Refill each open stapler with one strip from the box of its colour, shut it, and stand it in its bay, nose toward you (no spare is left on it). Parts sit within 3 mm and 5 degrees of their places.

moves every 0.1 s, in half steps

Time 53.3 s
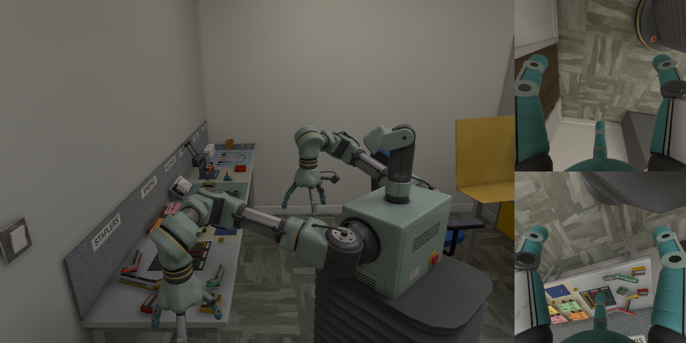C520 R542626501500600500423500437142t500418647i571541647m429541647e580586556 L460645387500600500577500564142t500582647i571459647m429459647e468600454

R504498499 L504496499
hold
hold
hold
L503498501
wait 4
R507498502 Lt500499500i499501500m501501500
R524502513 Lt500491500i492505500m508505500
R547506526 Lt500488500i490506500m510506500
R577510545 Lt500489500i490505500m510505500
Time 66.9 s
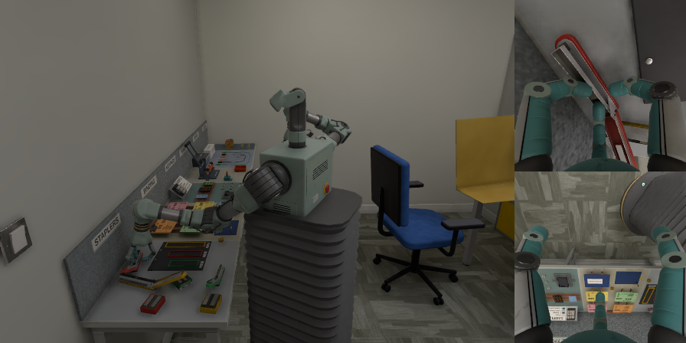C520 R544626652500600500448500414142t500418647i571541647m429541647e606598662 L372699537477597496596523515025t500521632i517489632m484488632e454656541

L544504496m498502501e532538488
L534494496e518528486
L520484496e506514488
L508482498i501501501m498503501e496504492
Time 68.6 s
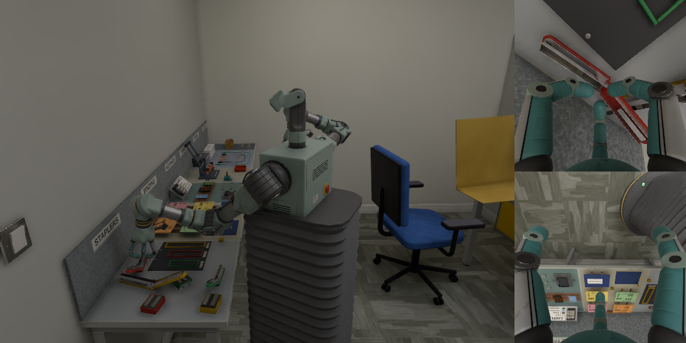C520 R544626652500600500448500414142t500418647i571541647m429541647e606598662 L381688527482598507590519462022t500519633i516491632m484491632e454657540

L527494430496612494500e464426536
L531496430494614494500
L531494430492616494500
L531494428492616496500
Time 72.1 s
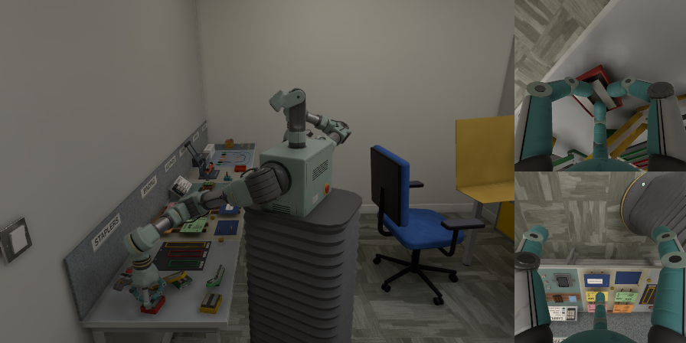C520 R544626652500600500448500414142t500418647i571541647m429541647e606598662 L404699474500600500403501524022t500519633i517490633m484490633e435637536

Lt500495500i496503500m504503500
hold
Lt500495500i495503500m504503500
Lt500500499i498501499m501501499
Lt500499498i498502497m502502497
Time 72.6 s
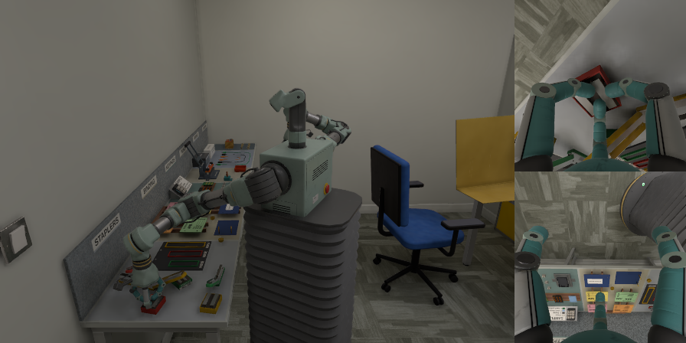C520 R544626652500600500448500414142t500418647i571541647m429541647e606598662 L404698474500600500403500524016t500516633i513491634m486491633e435637536

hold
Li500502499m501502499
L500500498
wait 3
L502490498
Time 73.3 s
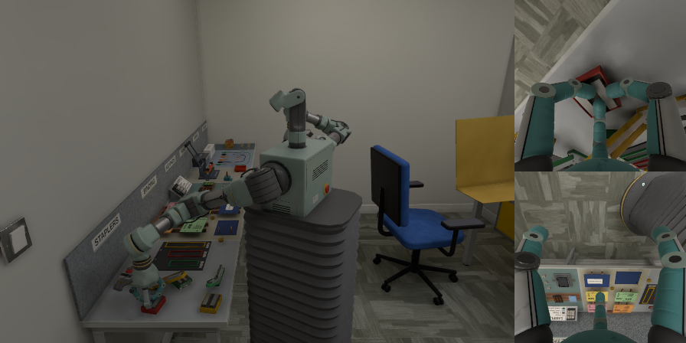C520 R544626652500600500448500414142t500418647i571541647m429541647e606598662 L404699474500600500403500524015t500517632i513492632m488492632e435637536

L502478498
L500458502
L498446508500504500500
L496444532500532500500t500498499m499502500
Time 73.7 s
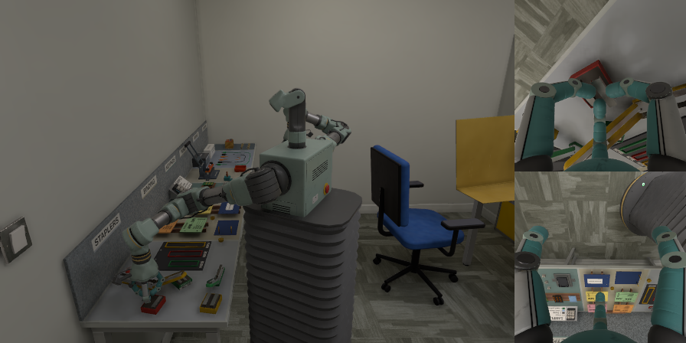C520 R543626652500600500448500414142t500418647i571541647m429541647e606598662 L404692475500600499403500525015t500517632i513492632m488492632e434633538

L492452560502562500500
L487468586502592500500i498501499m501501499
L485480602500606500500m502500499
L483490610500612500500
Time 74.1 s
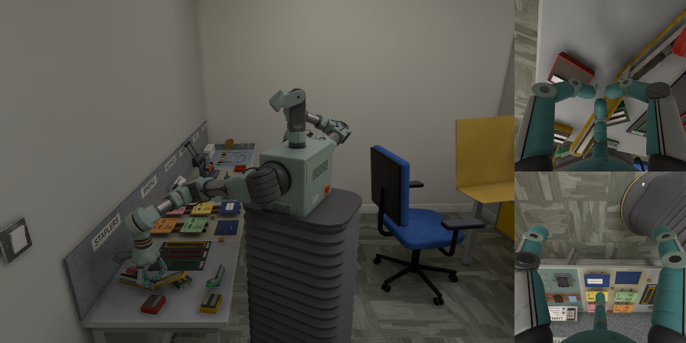C520 R544626652500600500448500414142t500418647i571541647m429541647e606598662 L401687489500600500428500569013t500516632i512492632m488494631e437625547

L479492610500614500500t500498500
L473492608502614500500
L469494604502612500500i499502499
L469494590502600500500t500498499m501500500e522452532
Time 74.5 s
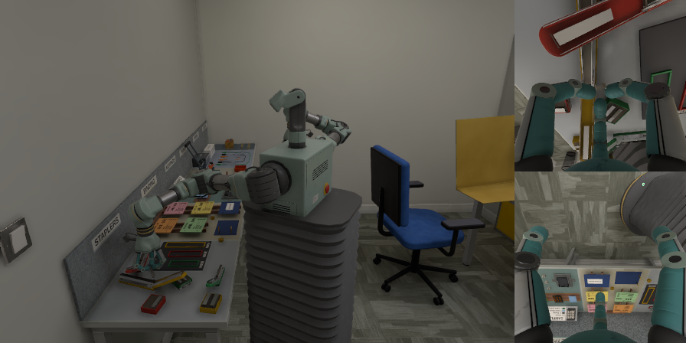C520 R544626652500600500448500414142t500418647i571541647m429541647e606598662 L397686508500600500485500599013t500515633i512492632m489494631e445620556

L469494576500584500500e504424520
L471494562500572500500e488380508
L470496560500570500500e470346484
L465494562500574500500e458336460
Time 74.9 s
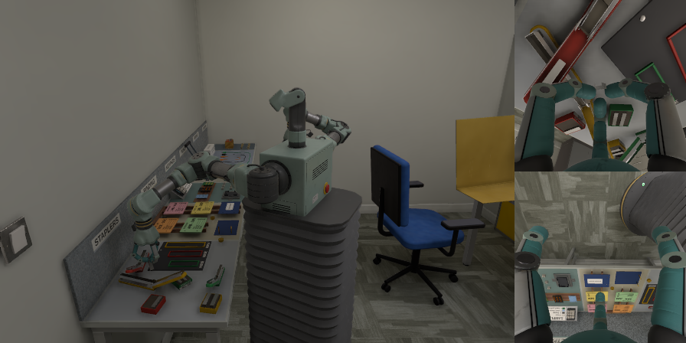C520 R544626652500600500448500414142t500418647i571541647m429541647e606597662 L392686519501600499528500596012t500515633i512492632m489494631e444603558

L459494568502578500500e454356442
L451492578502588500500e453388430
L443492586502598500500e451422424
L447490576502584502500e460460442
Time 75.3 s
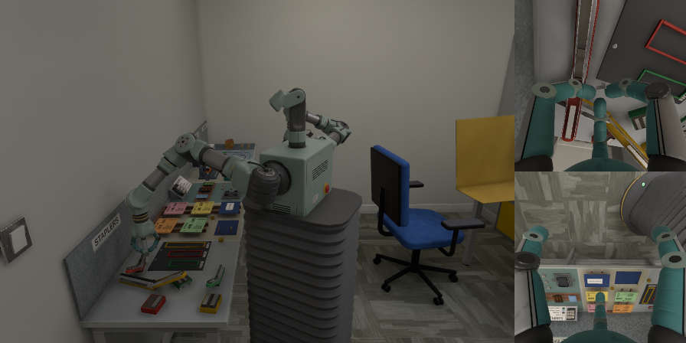C520 R544626652500600500448500414142t500418647i571541647m429541647e606598662 L384686532501600499572500570012t500515633i512492632m489494631e436582547

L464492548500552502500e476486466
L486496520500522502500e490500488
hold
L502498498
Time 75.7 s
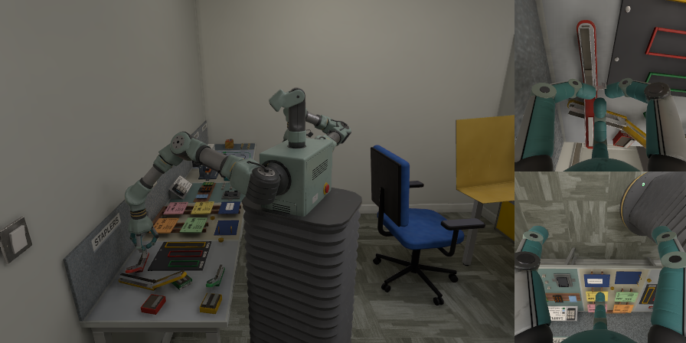C520 R544626652500600500448500414142t500418647i571541647m429541647e606598662 L381685536500600499582501558012t500515633i512492632m489494631e433579543

hold
hold
hold
L516500492500488500500
L532500488500476500500
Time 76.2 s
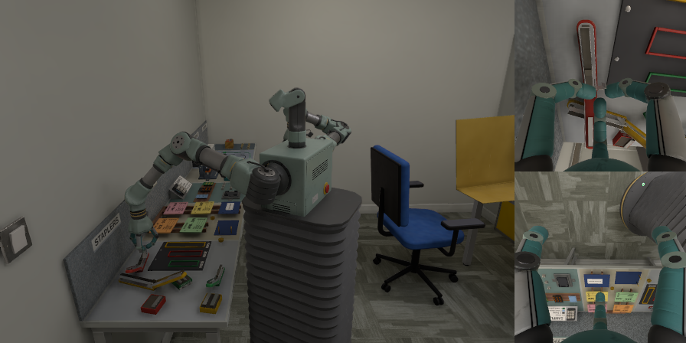C520 R543626652500600500448500414142t500418647i571541647m429541647e606598662 L381685536500600499581500559012t500515633i512492632m489494631e434579543

L546500484500466500500
L552500482502460500500t500497498i500503500
L554504480502458500500
L552506480500458500500
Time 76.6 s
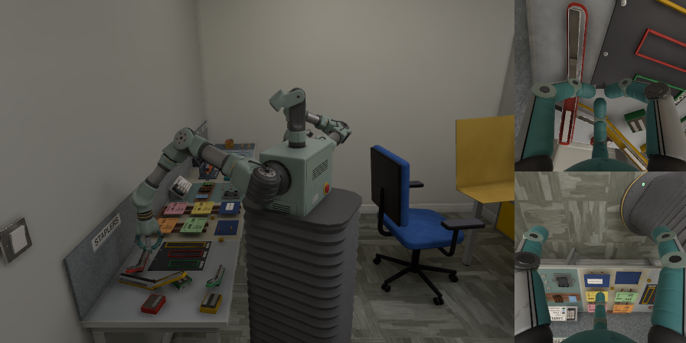C520 R544626652500600500448500414142t500418647i571541647m429541647e606598662 L389686534500600500567500575013t500515632i513492633m489494631e436576546

L548510482500460500500e518504522
L544514482500462498500
L542520484500464500500i497502498
L538522486500466500500
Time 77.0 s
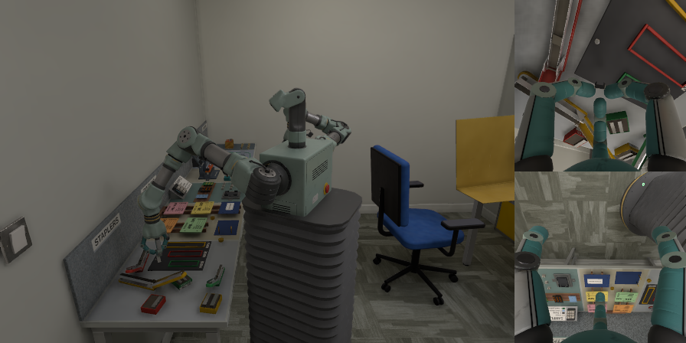C520 R544626652500600500448500414142t500418647i571541647m429541647e606598662 L397688531500600500548500588013t500514632i514492633m489494631e439576548

L528526492500470500500
L516526498500478500500
L500524508500486500500
L490522514
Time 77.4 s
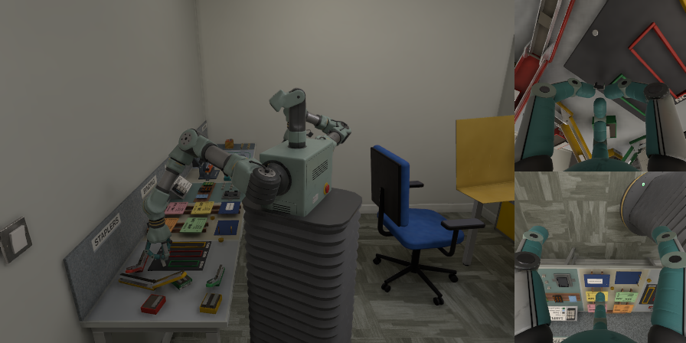C520 R544626652500600500448500414142t500418647i571541647m429541647e606598662 L400692531500600500535500594012t500514632i514492633m489494631e440579550

L484520518
L482518518
L482518518t500499500i497503497
L482520516
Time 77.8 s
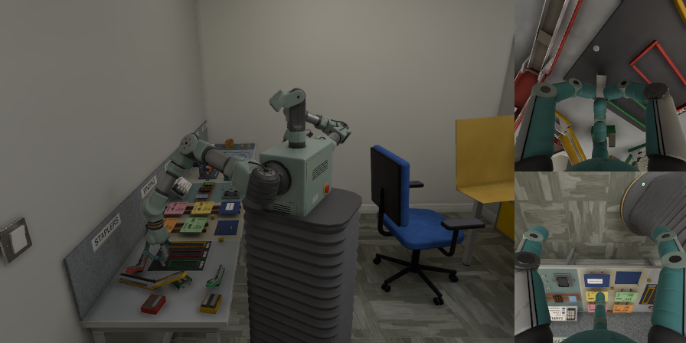C520 R543626652500600500448500414142t500418647i571541647m429541647e606598662 L397696534500600500534500594010t500513631i512493632m489494631e439584551

L486522512i498501499m501501500
L488520510t500499501i500500502m500500502
L492514504t500499500i499500500m501501500
Lt500500501i501499501m500500501
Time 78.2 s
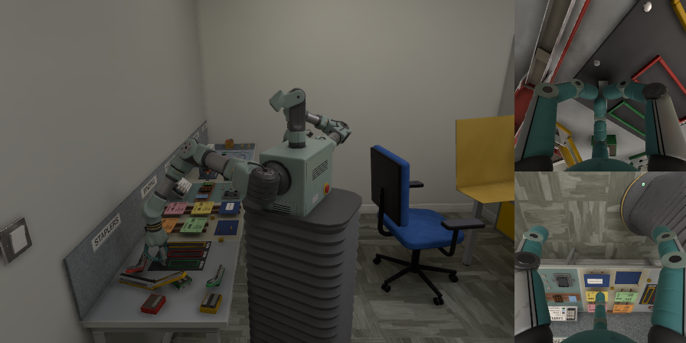C520 R544626652500600500448500414142t500418647i571541647m429541647e606598662 L395700537501600499534500594009t500513632i511494632m490494632e439588552

Lt500500501i500500501
hold
L502490496
L502468492
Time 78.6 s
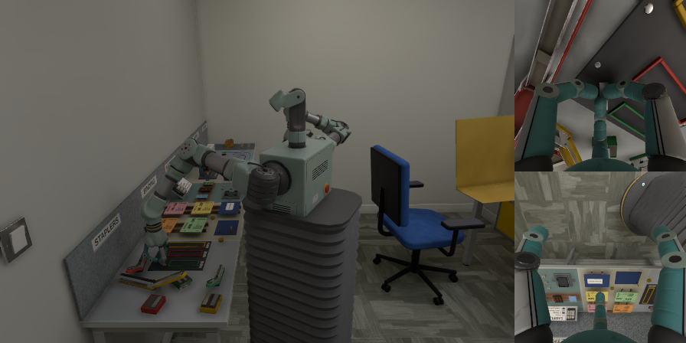C520 R544626652500600500448500414142t500418647i571541647m429541647e606598662 L394699536500600500534500594009t500513633i511494633m490494633e439588552

L502448486500490500500t500505500i505497500m495497500
L502440476500456500500t500508500i507496500m492496500
L504448464500420500500
L504456454500394500500
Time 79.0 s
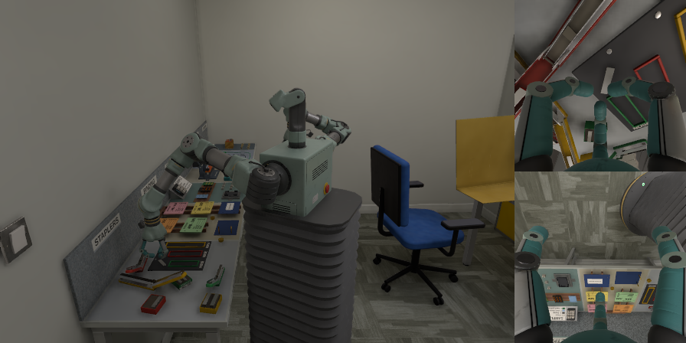C520 R544626652500600500448500414142t500418647i571541647m429541647e606598662 L395691533500600500507500600023t500520633i517491633m483490632e440583552

L504464446500384500500i502499500
L504466442500382500500
L506468442500380500500
L506466442500380500500
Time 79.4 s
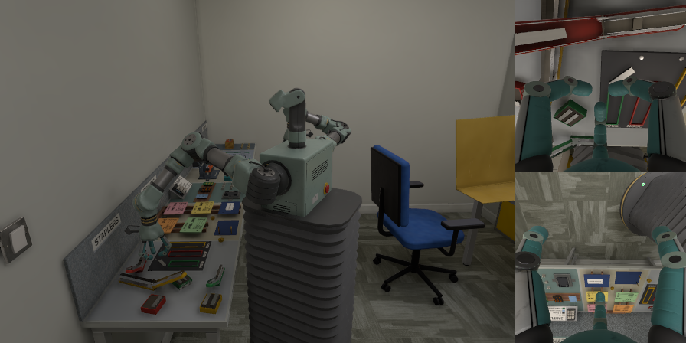C520 R543626652500600500448500414142t500418647i571541647m429541647e606598662 L395685524501600500442500582026t500521633i518490633m482490633e441582553

L506466442500380500500
L504466442500380500500e492500492
L504468442500380500500
L504468440500380500500
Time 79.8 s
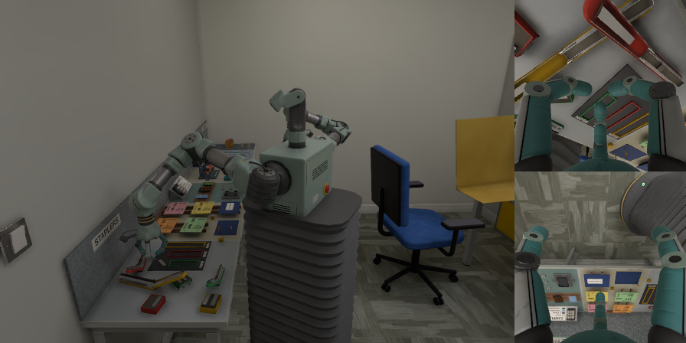C520 R544626652500600500448500414142t500418647i571541647m429541647e606598662 L396680514500600500403500526026t500521633i518490633m482490633e440582552

L506468440500380500500
L506468442500380500500
L504468444500384500500
L504472452500400500500
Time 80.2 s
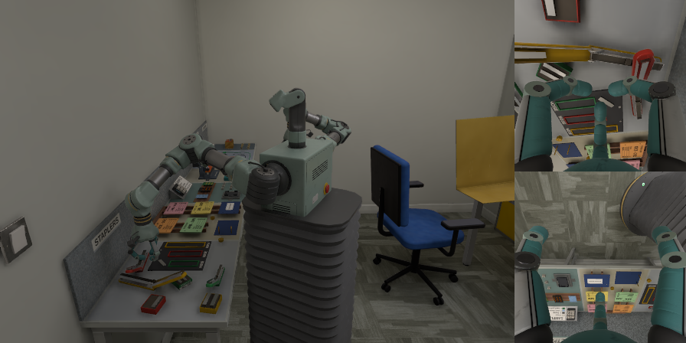C520 R544626652500600500448500414142t500418647i571541647m429541647e606598662 L397675505500600501409500459026t500521633i518490633m482490633e439584551

L504478460500422500500e490504490
L502488476500452500500
hold
L500496494
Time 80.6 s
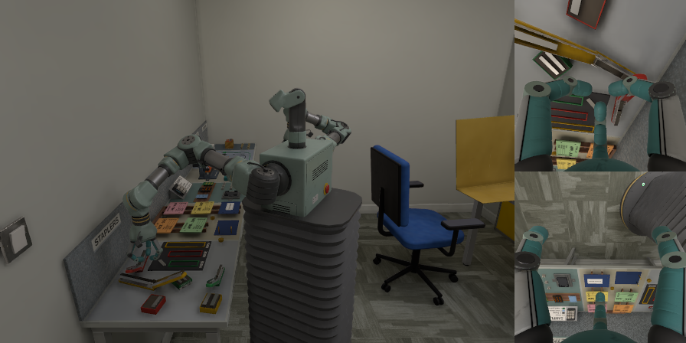C520 R544626652500600500448500414142t500418647i571541647m429541647e606598662 L397673502500600501424500435026t500521633i518490633m482490633e438584550

hold
hold
hold
B501497501
B504490502
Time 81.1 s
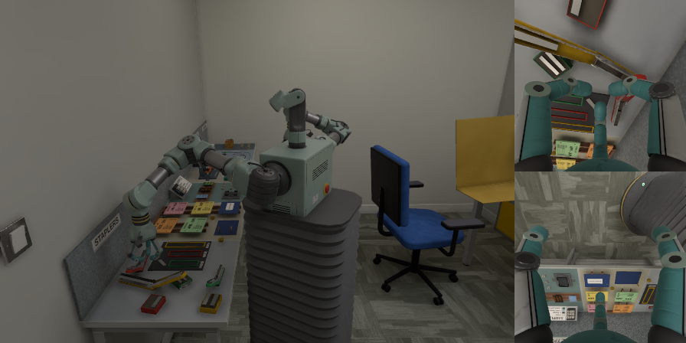C520 R543625653500600500449500414142t500418647i571541647m429541647e606598662 L397673501500600501424500435026t500521633i518490633m482490633e438584550

B508481503
B513472505
B517464507
B520457508
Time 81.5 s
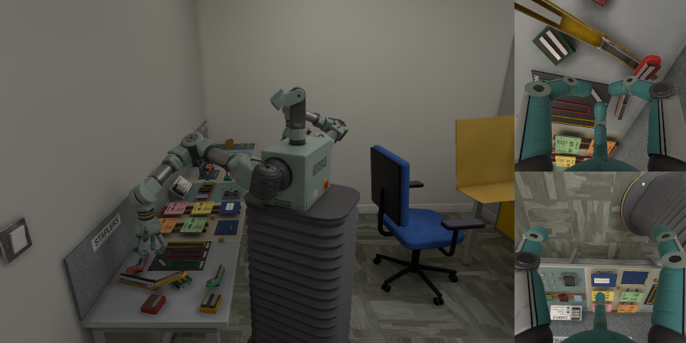C520 R543625666500600500450500413142t500418647i571541647m429541647e605598675 L399673513500600501425500434026t500521633i518490633m482490633e439584560

B522451509
B525445511
B527441512
B528439512
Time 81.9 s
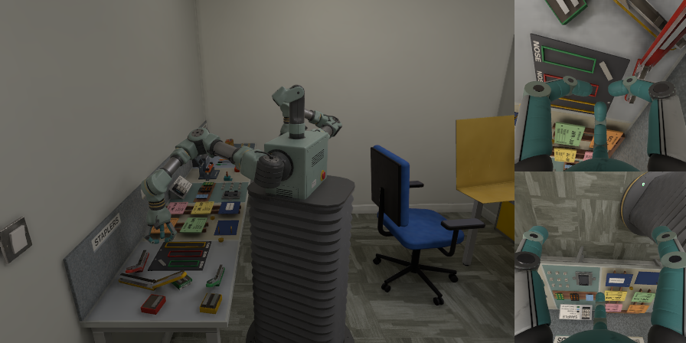C520 R541625692500600500453500412142t500418647i571541647m429541647e603598702 L403673534500600501427500432026t500521633i518490633m482490633e440584582

B528438511
B528438511
B527440511
B526443511
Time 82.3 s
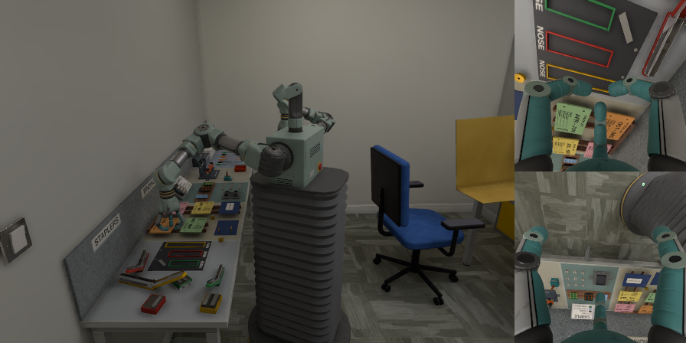C520 R539626721500600500456500410142t500418647i571541647m429541647e600598732 L405673559500600500429500429026t500521633i518490633m482490633e442584607

B524447511
B522452510
B519459508
B516466506
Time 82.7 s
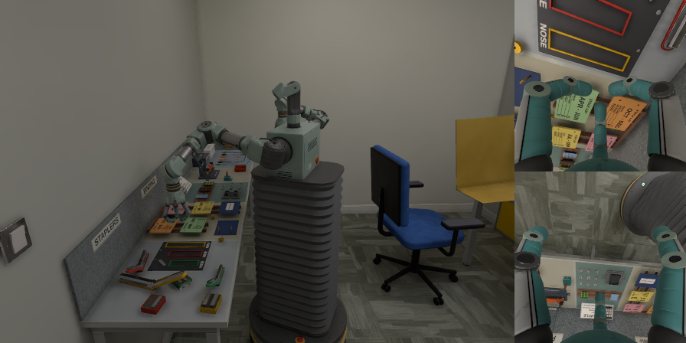C520 R536626742500600500458500409142t500418647i571541647m429541647e597598756 L407673576500600500431500427026t500521633i518490633m482490633e442584626

B511474505
B507483503
B503492501
hold
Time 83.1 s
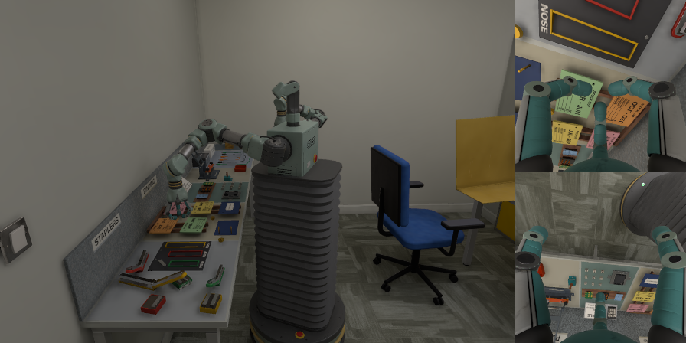C520 R536626749500600500459500409142t500418647i571541647m429541647e596598765 L408673582500600500432500427026t500521633i518490633m482490633e442584633

hold
hold
hold
L501498504
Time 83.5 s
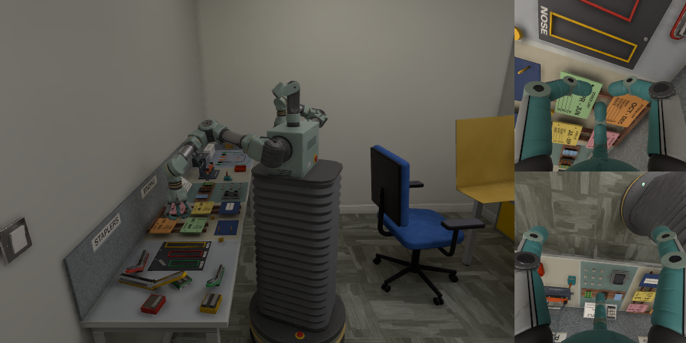C520 R535625748500600500459500409142t500418647i571541647m429541647e596598765 L407673581500600500432500427026t500521633i518490633m482490633e442584634

hold
hold
hold
hold
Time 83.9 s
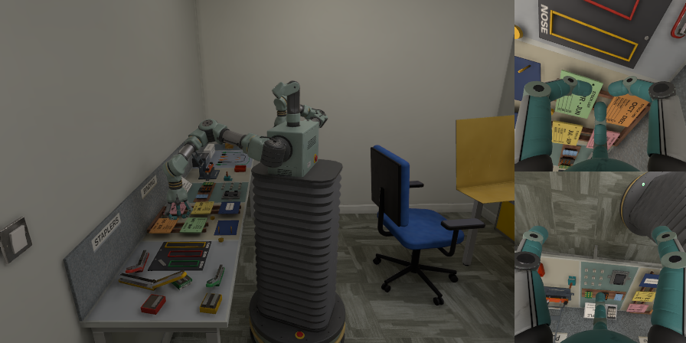C520 R536626748500600500459500409142t500418647i571541647m429541647e596598765 L408673581500600500432500427026t500521633i518490633m482490633e442584634

hold
hold
hold
L498504486500478500500
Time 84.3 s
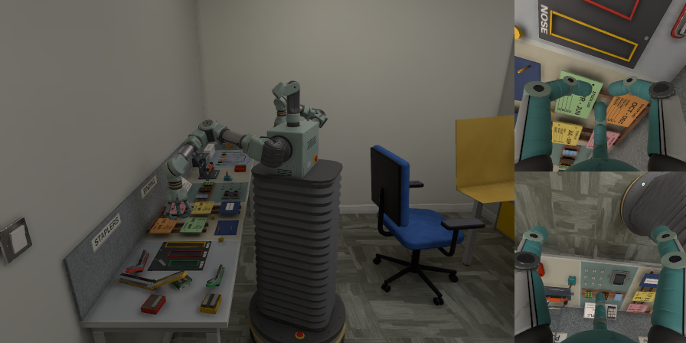C520 R535626749500600500459500409142t500418647i571541647m429541647e596598765 L408673581500600500432500427026t500521633i518490633m482490633e442584634

L496510471500452500500
L492520455500420500500
L489524444500402500500
L488528438500390500500e472556466
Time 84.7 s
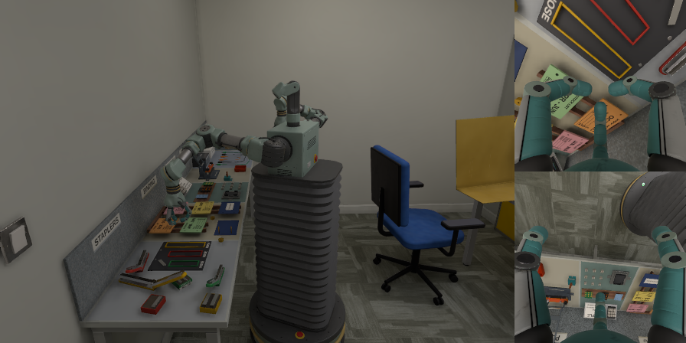C520 R535626748500600500459500409142t500418647i571541647m429541647e596598765 L406676574500600500470500405026t500521633i518490633m482490633e439590631

L486528436500386500500e472556462
L486528436500382500500e473556458
L486526436500382500500
L488526436500382502500
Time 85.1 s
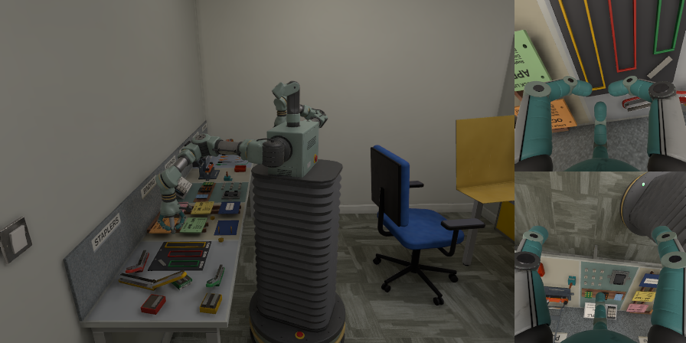C520 R535626748500600500459500409142t500418647i571541647m429541647e596598765 L403681564500600500536500407026t500521633i518490633m482490633e434599624

L488528436500384502500
L486528436500384502500
L486528436500382500500e483558445
L486528436500382500500e485554444
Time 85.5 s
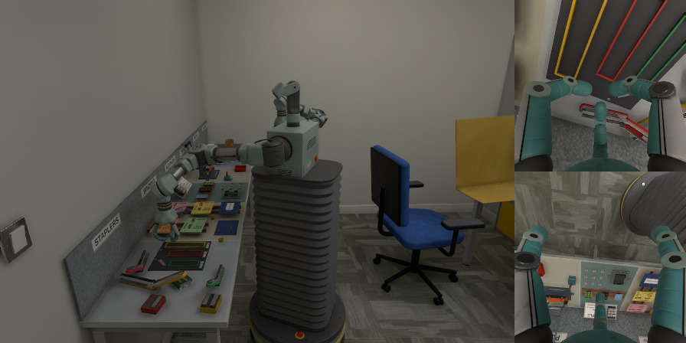C520 R535626748500600500459500409142t500418647i571541647m429541647e596598765 L401686554500600500587500450026t500521633i518490633m482490633e431610616

L486528436500382500500e487552442
L488528436500384502500e489554440
L488528436500382502500
L488528436500384502500
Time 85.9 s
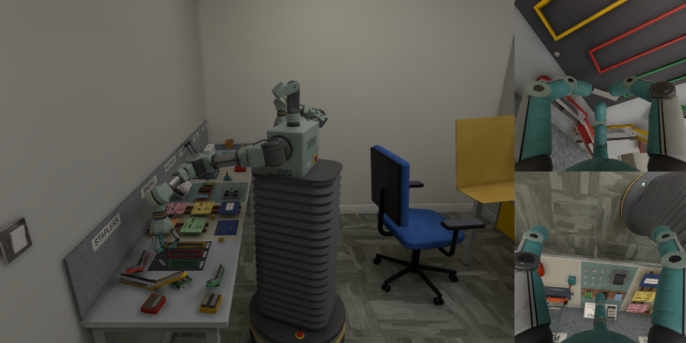C520 R535626748500600500459500409142t500418647i571541647m429541647e596598765 L398691543500600499599500515026t500521633i518490633m482490633e429618606

L488528438500388502500
L490530448502406502500
L493530463502430502500
L497520479500460500500
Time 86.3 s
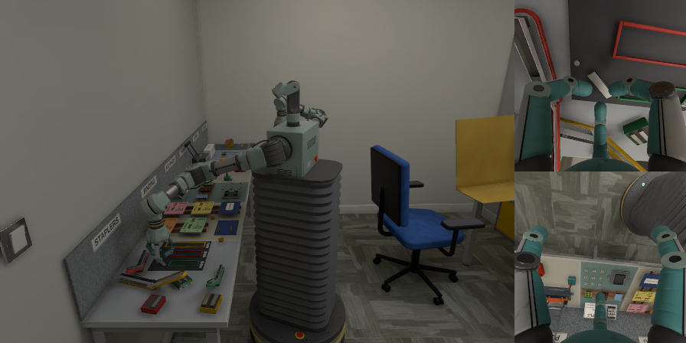C520 R535626748500600500459500409142t500418647i571541647m429541647e596598765 L397696535500600500578500562026t500521633i518490633m482490633e429626597

L499510490500482500500
hold
hold
hold
hold
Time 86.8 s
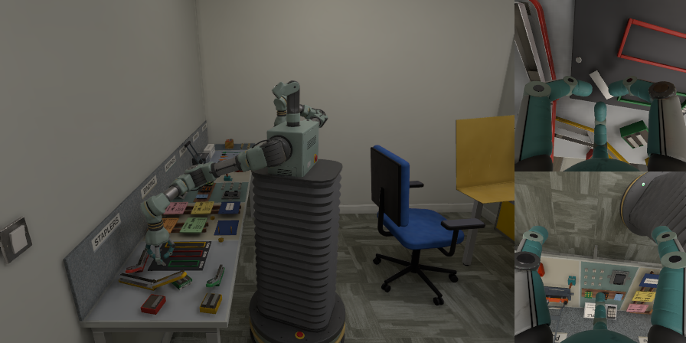C520 R535626748500600500459500409142t500418647i571541647m429541647e596598765 L397697535500600500576500566026t500521633i518490633m482490633e430628595

L500512498
L500522498
L500528498500502500500
L502522498
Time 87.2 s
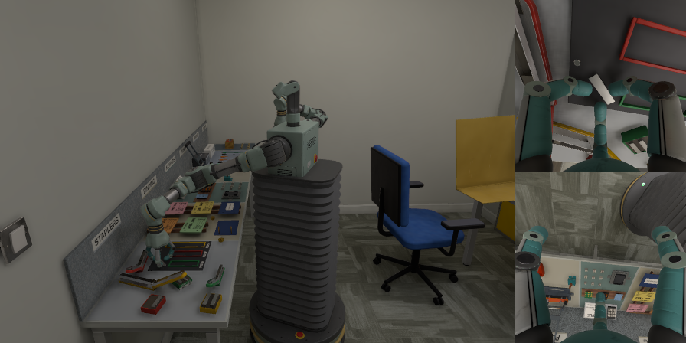C520 R535626748500600500459500409142t500418647i571541647m429541647e596598765 L396701535500600500576500565026t500521633i518490633m482490633e430630595

L502512498
hold
hold
Lt500495500i496502500m504502500
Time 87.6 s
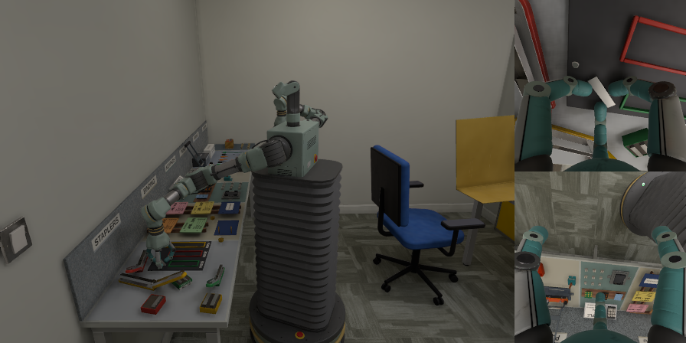C520 R535626748500600500459500409142t500418647i571541647m429541647e596598765 L396702535500600500576500565025t500520633i518490633m482490633e431631594

Lt500494500i495502500
Li495502500m505502500
Lt500500499i495503500m505502500
Lt500500499i499501499m501501499
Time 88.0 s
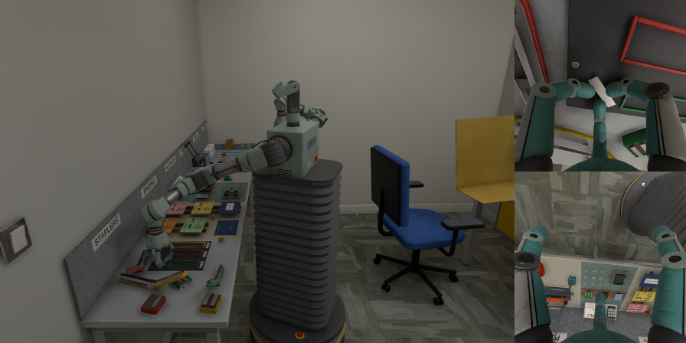C520 R535626748500600500459500409142t500418647i571541647m429541647e596598765 L396702535500600500576500565016t500517633i513492633m487492633e431631595

L500500498t500498498i498502498m502502498
hold
Lt500497499
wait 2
L502490498
L502478498
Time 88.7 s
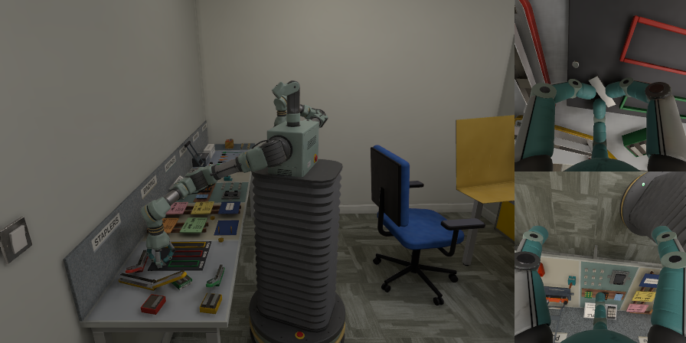C520 R535626748500600500459500409142t500418647i571541647m429541647e596598765 L396701535500600500576500565015t500516633i512492632m488492632e431631594

L498458500
L489446507500504500500
L459448523500528500500e487452508
L426462541500558500500e488460500
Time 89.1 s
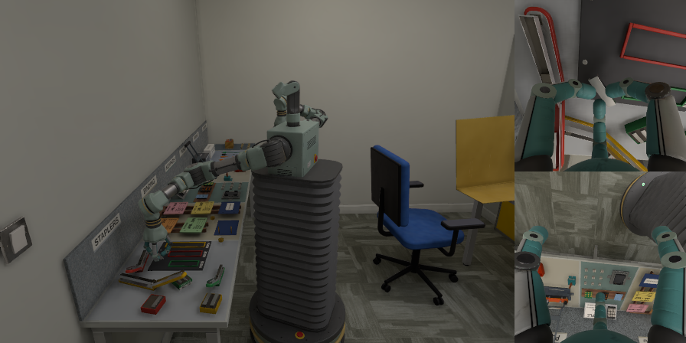C520 R536626748500600500459500409142t500418647i571541647m429541647e596598765 L393694537500600500581500559015t500516633i512492632m488491632e429626596

L400482554500578500500
L394496555500582500500
L411510547500568500500
L437516534500550500500
